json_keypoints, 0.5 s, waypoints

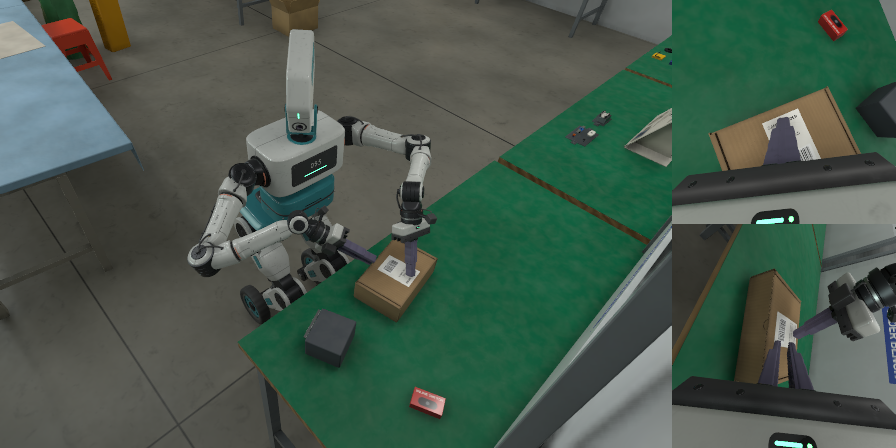R 523 -84 937, 66 58 -48, 53 9 84, 13. L 628 -5 913, 40 -25 -88, -5 -97 25, 0. Base. Camera 1097 -789 2004, -51 48 -71, 66 75 4
{"right": {"points": [443.1, -153.6, 994.3, 513.8, -85.8, 923.0, 531.5, -82.9, 951.1]}, "left": {"points": [579.4, 24.9, 1018.3, 627.4, -14.9, 915.3, 628.5, 4.5, 910.2]}, "base": [0.0, 0.0, 0.000]}

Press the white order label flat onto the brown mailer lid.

{"right": {"points": [465.9, -244.4, 1043.7, 519.6, -172.9, 962.0, 543.0, -171.3, 985.5]}, "left": {"points": [580.2, 24.7, 1012.9, 627.4, -15.0, 909.5, 628.5, 4.7, 904.4]}, "base": [0.1, 0.0, 0.000]}
